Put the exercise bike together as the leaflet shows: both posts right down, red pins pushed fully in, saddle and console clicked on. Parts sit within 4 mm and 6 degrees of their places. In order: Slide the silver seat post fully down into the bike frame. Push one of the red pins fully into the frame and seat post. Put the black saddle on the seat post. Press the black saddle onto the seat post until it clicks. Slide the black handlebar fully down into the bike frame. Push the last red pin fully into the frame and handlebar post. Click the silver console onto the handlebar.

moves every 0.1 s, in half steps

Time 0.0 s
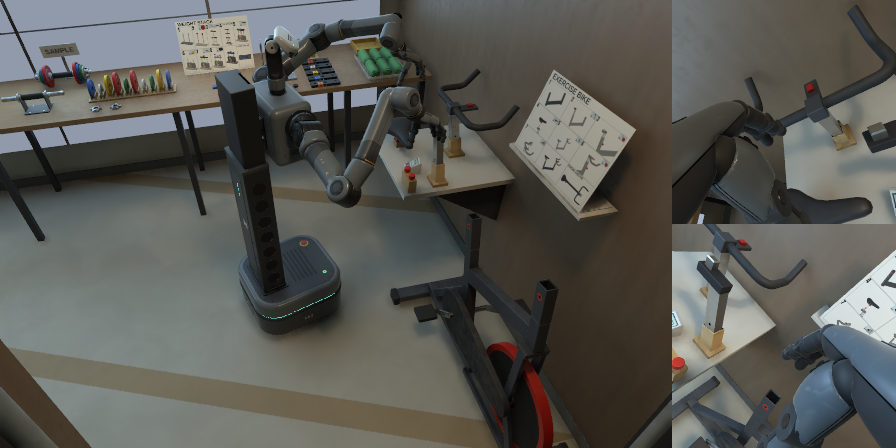C541 R574727615500600500588499547096t517487622i529606624m506607625r482607621e502741561 L574719721500600500413500451096t517513622i529394623m506393625r482393621e480687758

hold
R500496500 L500496500
R500486500e500486500 L500486500e500486500
R500472500e500472500 L500472500e500470500
R498458501e500460500 L497458499e500460500
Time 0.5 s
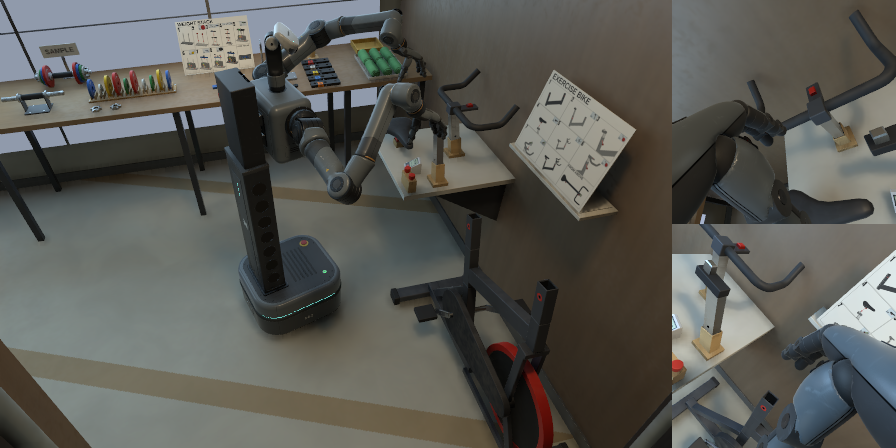C541 R574723615500600500588499547096t517487622i529606624m506607625r482607621e502737561 L575715721500600500413499451096t517513622i529394623m506393625r482393621e480683758

R498450501e503454501 L497450499e499456498
R498448501e504452500 L500448500e501454497
R500456500e500458500 L500456500e500458500
R500456500e500458500 L500458500e500458500
R500458500e500458500 L500460500e500458500
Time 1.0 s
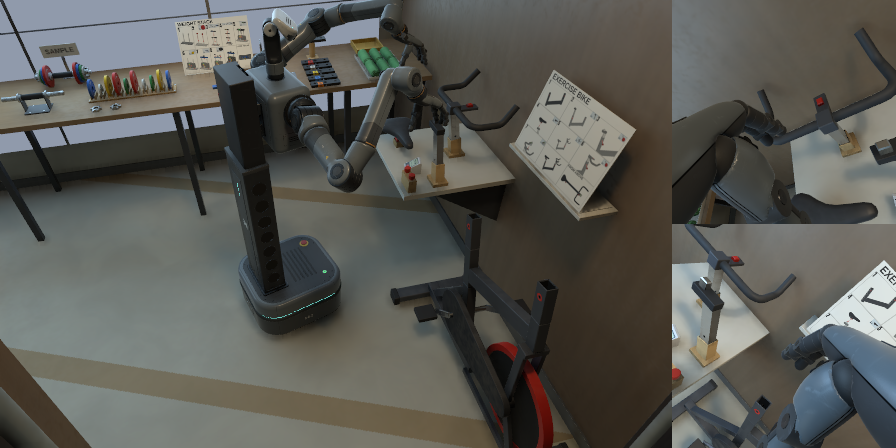C541 R574709615500600500588499547096t517487622i529606624m506607625r482607621e503725561 L574701721500600500413500451096t517513622i529394623m506393625r482393621e480671757

R500460500e497458499 L500460500e500458500
R500460500e497460499 L498458501e500458500
R500458500e500460500 L498458501e500460500
R500460500e500462500 L500460500e500460500
R498460501e500462500 L500462500e500460500
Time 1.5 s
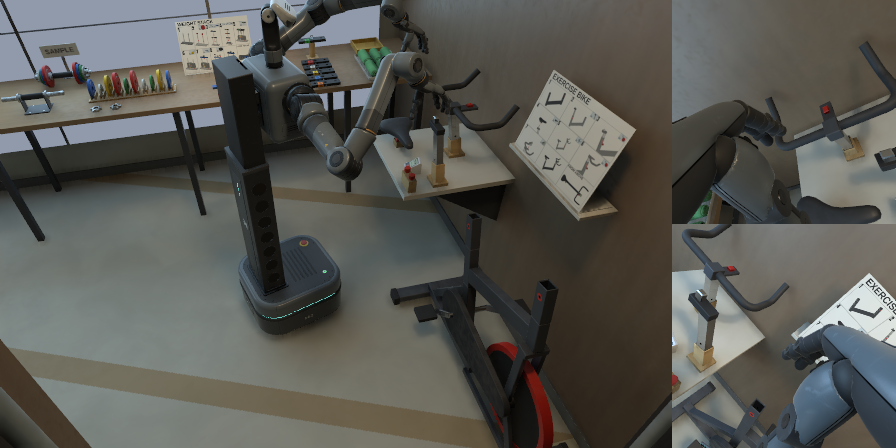C541 R574698615500600500588499547096t517487622i529606624m506607625r482607621e503713561 L574690721500600500413499451096t517513622i529394623m506393625r482393621e480660757

R498462501e497462499 L500462500e500462500
R500470500e495468498 L500470500e499466503
R500484500e496480500 L498484501e500476504
hold
R500500500
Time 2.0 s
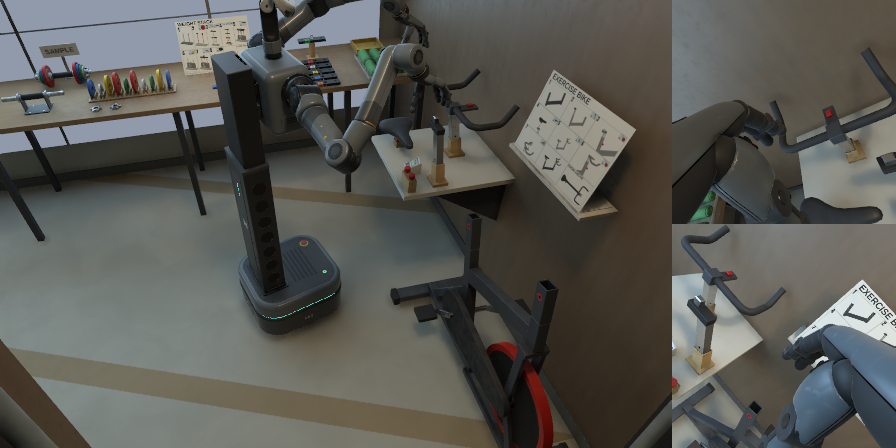C541 R573693615500600500588499547096t517487622i529606624m506607625r482607621e502706561 L574685721500600500413500451096t517513622i529394623m506393625r482393621e480652758

hold
hold
L500498500
B500500498
B500500494
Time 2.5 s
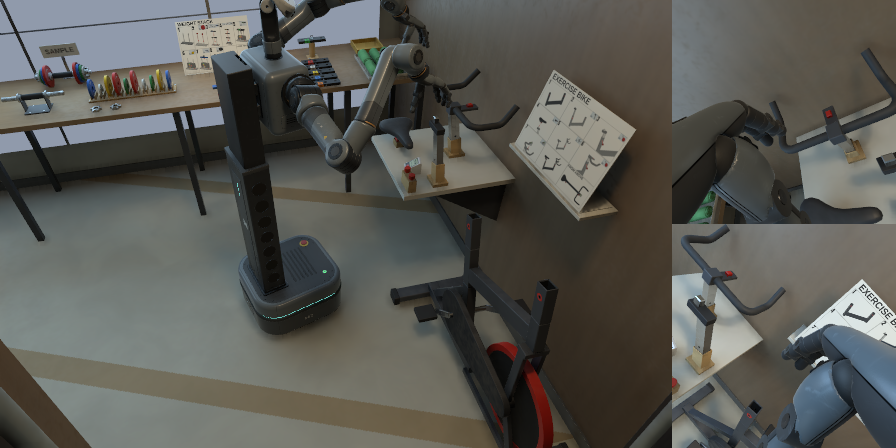C541 R573693615500600500588499547096t517487622i529606624m506607625r482607621e502707561 L574685720500600500413500451096t517513622i529394623m506393625r482393621e480653758

B500500487
B500500479
R498500496 L500498496 B499500472
B499500466
B499500460
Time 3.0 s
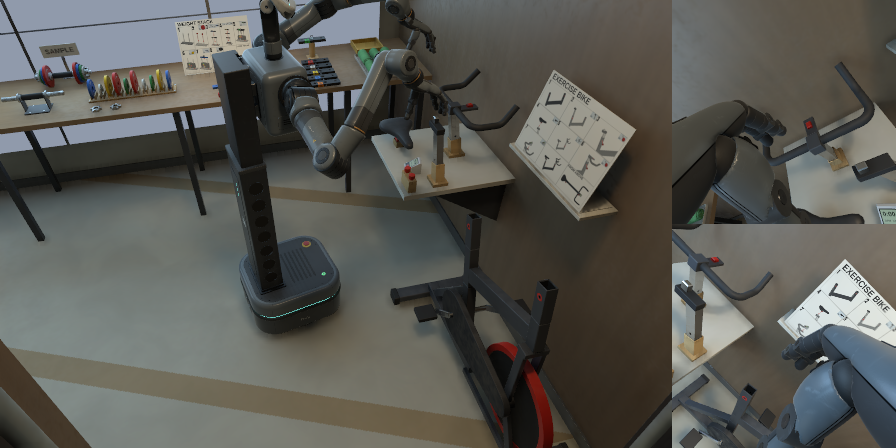C541 R567693601500600500592499538096t517487622i529606623m506607625r482607621e492707555 L579685706500600500408500460096t517513622i529394623m506393625r482393621e487653753

B499500455
L500500500 B499500449
R499500498 B499500444
B499500439
B498500434
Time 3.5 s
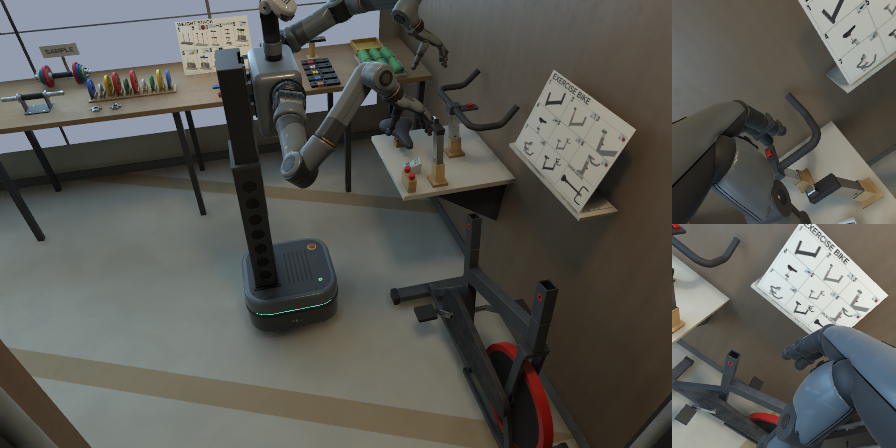C541 R550693573500600500598500518096t517487622i529606623m506607625r482607621e468707545 L584685674499600500402499480096t517513622i529394623m506393625r482393621e503653740

B498500429
R497498499 B499500426
L497498499 B499500424
L500500500 B498500421
L499500498 B498500419
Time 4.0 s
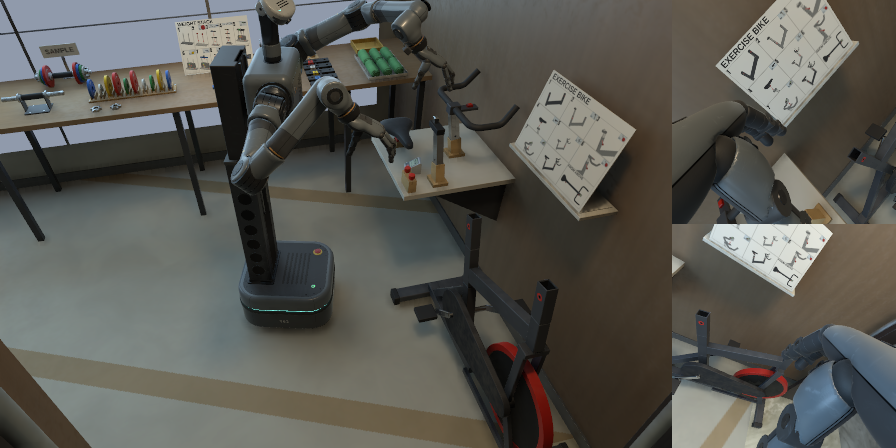C541 R518693543500600500599500489096t517487622i529606623m506607625r482607621e432707538 L579685629499600500400499509096t517513622i529394623m506393625r482393621e520652716

B498500416
B498500416
B498500416
B498500415
B498500416
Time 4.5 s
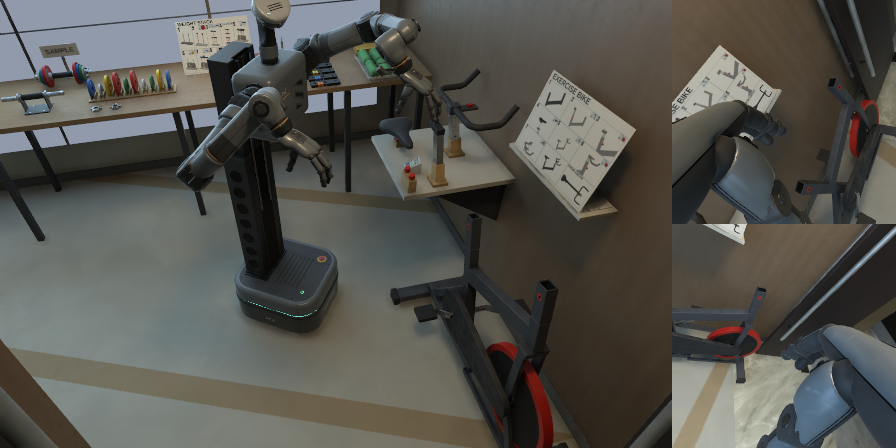C541 R473693521501600500591499459096t517487622i529606623m506607625r482607621e391707544 L558685584499600500408499540096t517513622i529394623m506393625r482393621e530652685

B499500418
B499500420
B498500423
B498500425
B498500428
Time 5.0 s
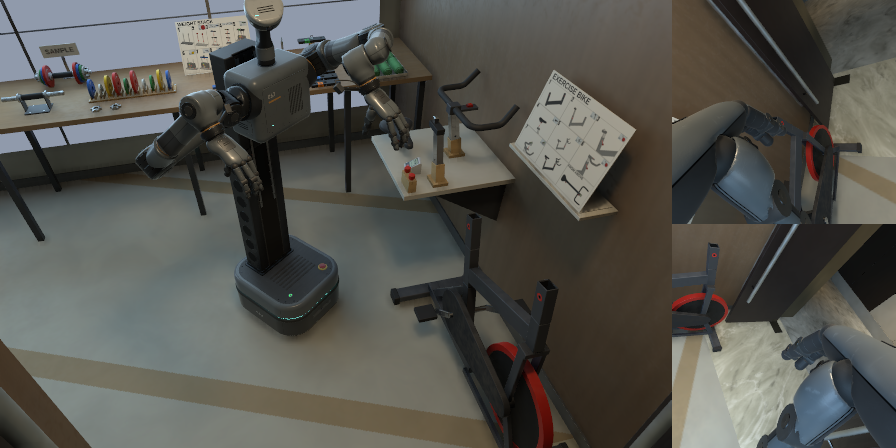C541 R428693514501600500575499434096t517487622i529606623m506607625r482607621e356707561 L527685549500600500424499565096t517513622i529394623m506393625r482393621e530652654

B498500432
L501500502 B499500438
B499500443
B499500447
B499500453
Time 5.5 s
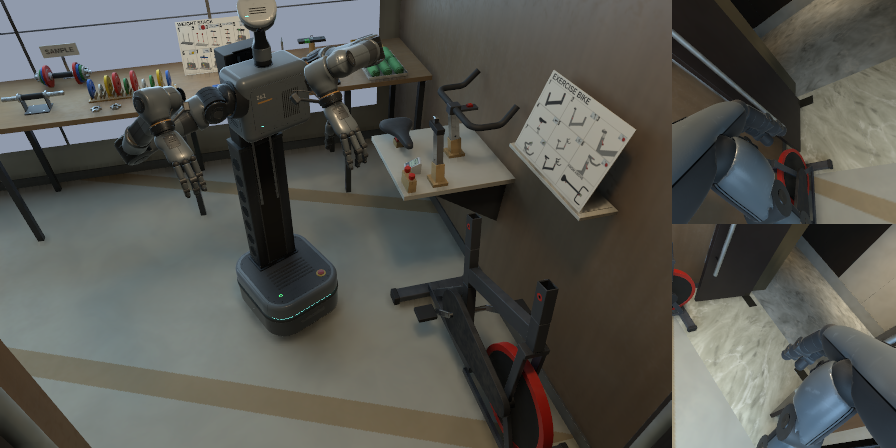C541 R393693518501600500558499419096t517487622i529606623m506607625r482607621e332707581 L498685530500600500441499581096t517513622i529394623m506393625r482393621e524653631

L501498502 B499500459
R503498501 B499500465
L504498503 B499500471
B499500478
R503500501 B500500485
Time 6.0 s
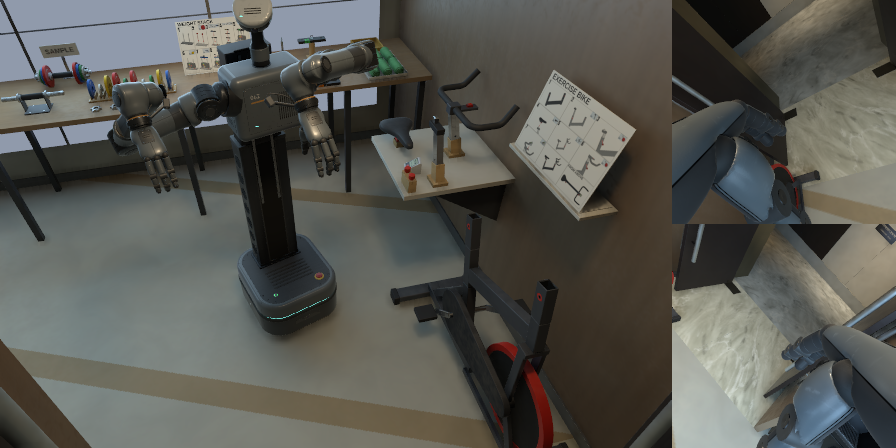C541 R376693524501600500548499412096t517487622i529606623m506607625r482607621e322707594 L482685524500600500450500587096t517513622i529394623m506393625r482393621e519652619

R504500500 L503500501 B500500491
B502500496
B508500495
B519500489
B530500481
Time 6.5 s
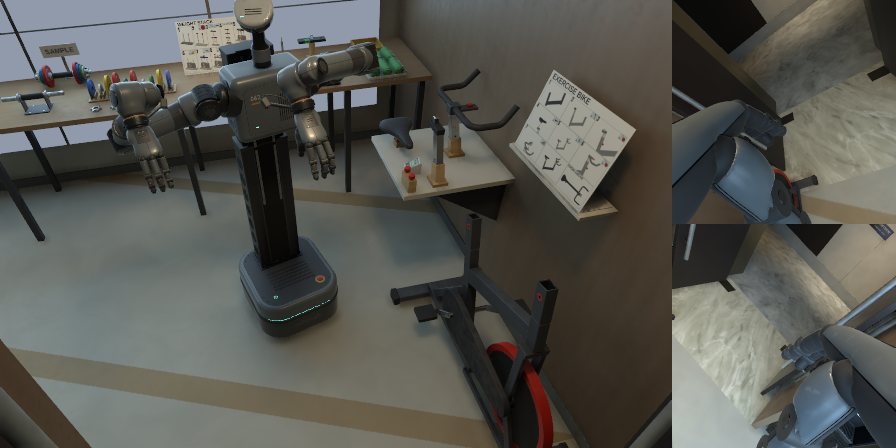C541 R375692522501600499545499411096t517487622i529606623m506607625r482607621e322706594 L480684518500600500453500588096t517513622i529394623m506393625r482393621e519652613

B540499475
R502504490 B548499469
R499504494 L501504493 B555498465
R497502499 B560498463
L497500499 B563498461
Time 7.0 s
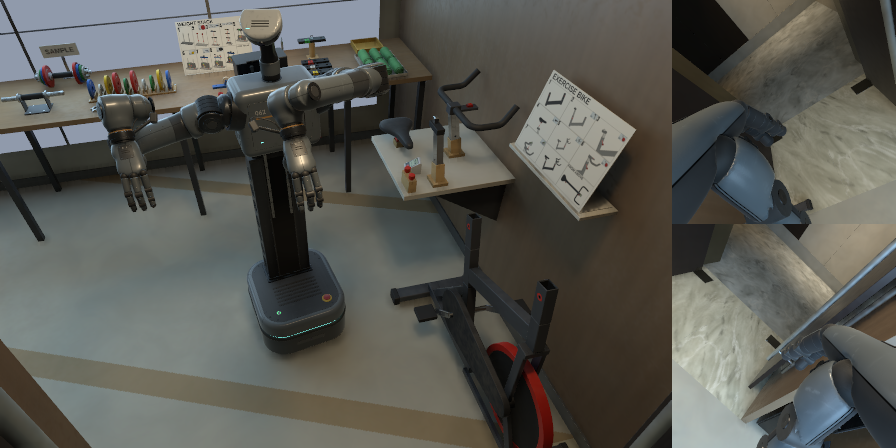C541 R368693502500600499533499406096t517487622i529606623m506607625r482607621e325707583 L473684485500600500465500594096t517513622i529394623m506393625r482393621e523653577

B564498460
B562498460
B560498462
B556498465
R499498503 B548498469
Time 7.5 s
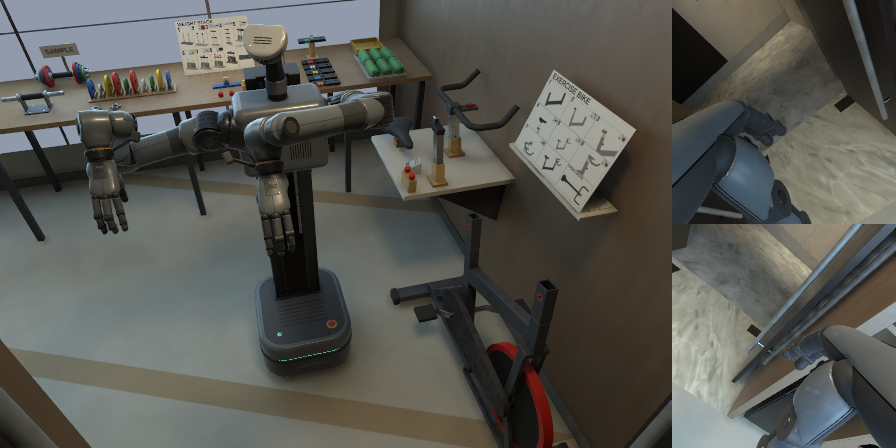C541 R359693482500600500519500402096t517487622i529606623m506607625r482607621e328707568 L459685449500600501479499598096t517513622i529394623m506393625r482393621e523653533

B540499475
B530499483
R501496506 L503496510 B520499489
B509499495
B503500503
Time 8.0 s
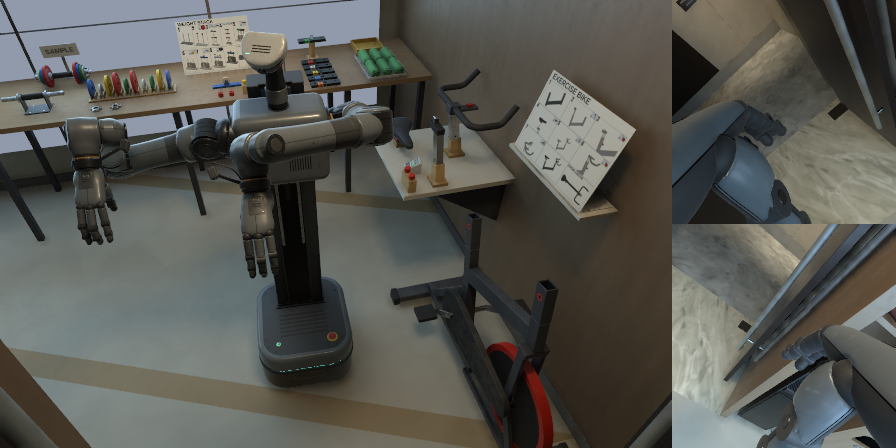C541 R355693474500600500514500401096t517487622i529606623m506607625r482607621e328706561 L454685437500600501484499599096t517513622i529394623m506393625r482393621e521653514

B504500511
B508500520
R503502494 L503502494 B512500530
B515500540
L508504494 B518500548
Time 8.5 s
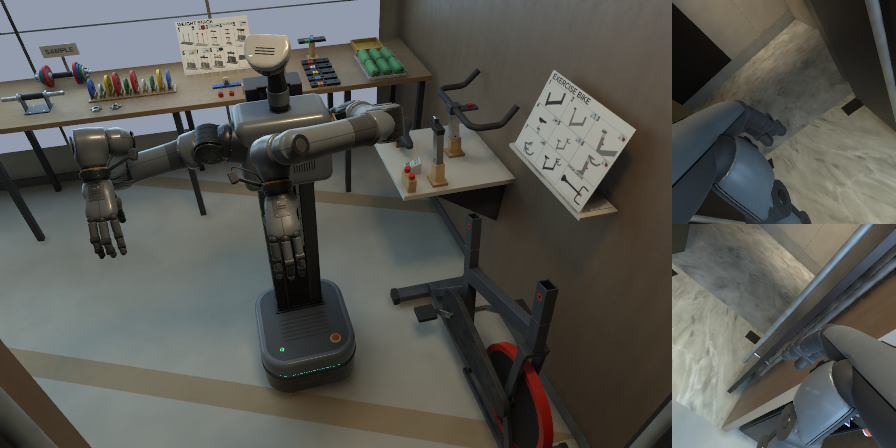C541 R368693460501600500524499403096t517487622i529606623m506607625r482607621e332707546 L470685433500600500474500597096t517513622i529394623m506393625r482393621e528652515

R504498500 B521501555
B524501562
R504500500 L503498501 B526501567
B528502572
R504500498 B529502578
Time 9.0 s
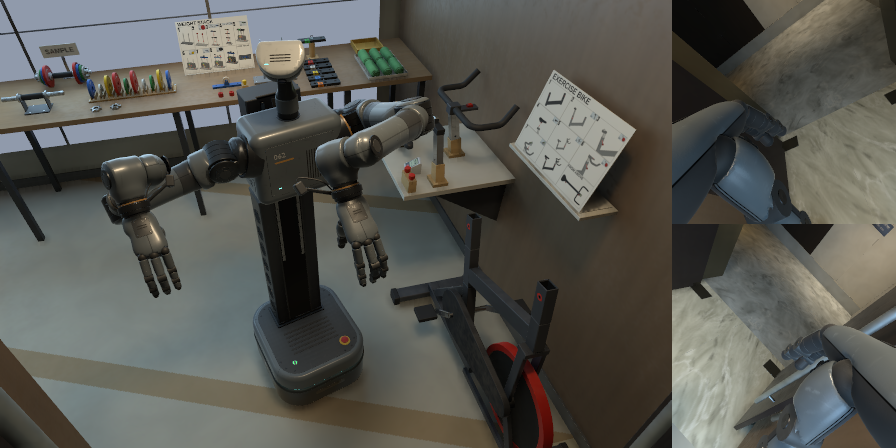C541 R406693430501600500547499412096t517487622i529606623m506607625r482607621e349706507 L512685429500600500452500588096t517513622i529394623m506393625r482393621e547653522

B531502581
B532503582
B532503584
L504500503 B532503583
B532503579
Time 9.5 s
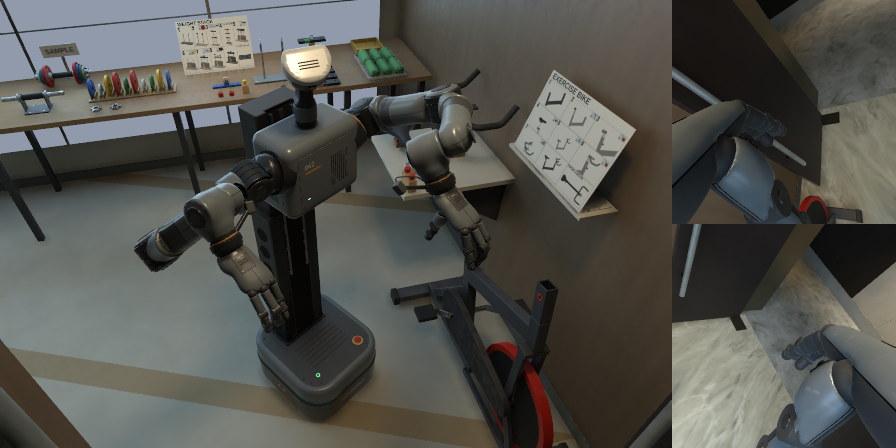C541 R464693407500600500572500430096t517487622i529606623m506607625r482607621e385706463 L565685438500600500427499569096t517513622i529394623m506393625r482393621e569653538

B531503577
B530503574
L499498503 B528502568
B526502563
B524502559
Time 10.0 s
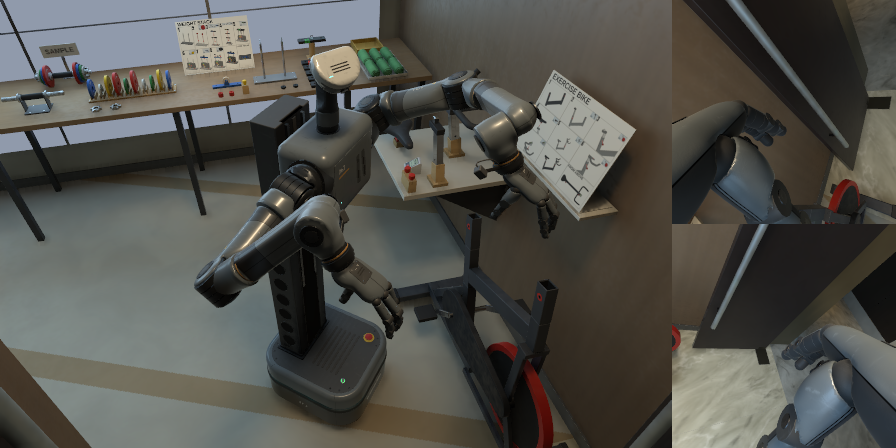C541 R518693402500600500588500452096t517487622i529606623m506607625r482607621e428706434 L606685460499600500411499546096t517513622i529394623m506393625r482393621e584653557

L496498500 B521502553
R498500501 B518502543
B515501536
L496498500 B512501528
R493498499 L495498498 B508501520
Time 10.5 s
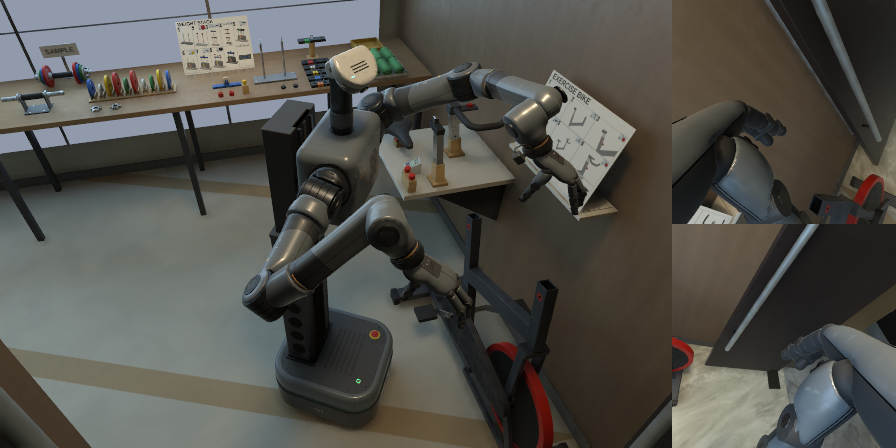C541 R547693406500600500594500466096t517487622i529606623m506607625r482607621e457706423 L626685476499600500406499533096t517513622i529394623m506393625r482393621e590653570

B505501512
L495498498
hold
hold
hold
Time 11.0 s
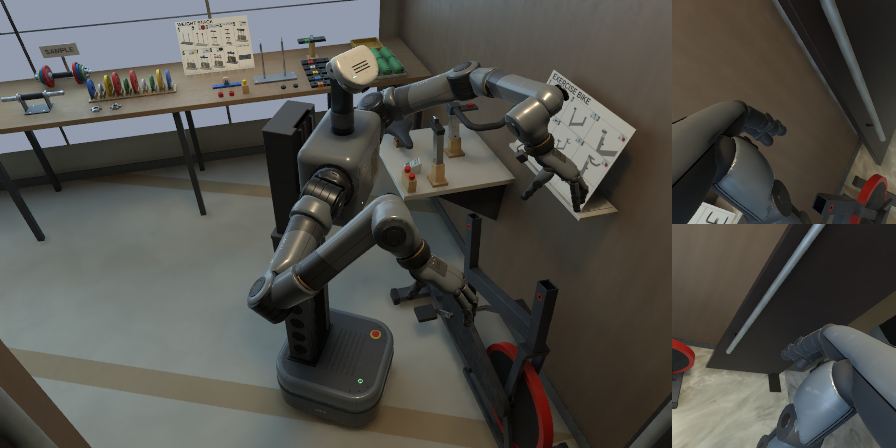C541 R549693406501600500594499467096t517487622i529606623m506607625r482607621e460706422 L627685476500600500405500532096t517513622i529394623m506393625r482393621e591653571

hold
R499516498504498500500 L504508500487496514500t500499501i500501501m500502500r500502500 B500500500
R495534494511494499500 L506516499473492530500t500493502i499507501m500507500r501507500
R491554491512494498500 L510518502458488545500t500489502i499511501m500512500r501512500
R490568489511494499500 L511514499446484556500t500486501i499514501m500512500r501512500
